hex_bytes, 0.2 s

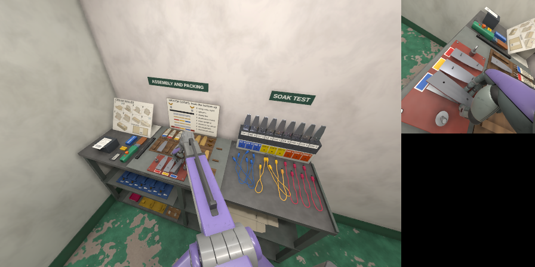R -145 766 646, 19 96 -19, -87 26 41, 28, tips 15 28 122, 24 72 123, 6 69 123, -8 29 64, -17 31 57. Base. Camera 1616, 0 62 78, 100 0 0

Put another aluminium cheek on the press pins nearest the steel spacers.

7FD7F87FE70481777DDCB800800800800800800800800800800800800800800800800800800
